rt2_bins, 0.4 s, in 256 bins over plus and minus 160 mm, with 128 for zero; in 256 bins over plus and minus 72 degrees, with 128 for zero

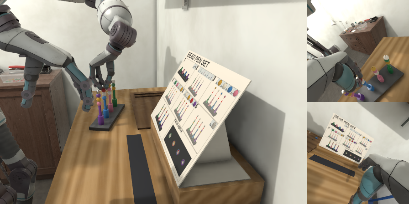R 489 -349 288, 0 0 -100, 100 0 0, 119, tips 21 -14 152, 30 130 154, 6 130 155. L 486 137 176, 0 -2 -100, 96 -29 0, 1, tips 21 -47 152, 34 -67 154, 8 -70 154. Base. Camera 720 -845 482, -1 93 -37, 100 1 -1

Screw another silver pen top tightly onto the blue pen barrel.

0 128 128 128 128 128 128 0 128 128 128 128 128 128 128 128 128 127 128 128 128 128 97 255 128 128 128 128 128 128 128 128 128 128 128 128
